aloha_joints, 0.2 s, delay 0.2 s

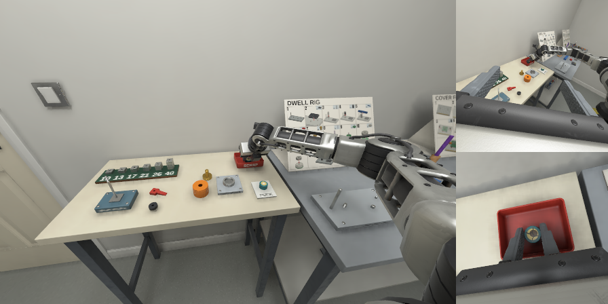R joints 76 60 -81 89 -126 62 54, 592 -381 30, 57 -17 -80, -28 -96 0, 28. L joints 53 50 3 93 -58 91 -31, 431 265 355, 25 -95 -19, -97 -25 -1, 110. Torso joints 352. Base. Head -27 31. Camera 120 -41 399, 77 -39 -51, -45 -89 0
[0.932, 0.870, 0.054, 1.631, -1.017, 1.588, -0.542, 1.00, 1.321, 1.043, -1.413, 1.558, -2.197, 1.086, 0.939, 0.26, 0.352, 0.000, 0.000, 0.000, -0.467, 0.534]

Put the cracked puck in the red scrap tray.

[0.932, 0.870, 0.054, 1.631, -1.017, 1.588, -0.542, 1.00, 1.323, 1.044, -1.411, 1.560, -2.196, 1.090, 0.938, 0.43, 0.352, 0.000, 0.000, 0.000, -0.465, 0.534]
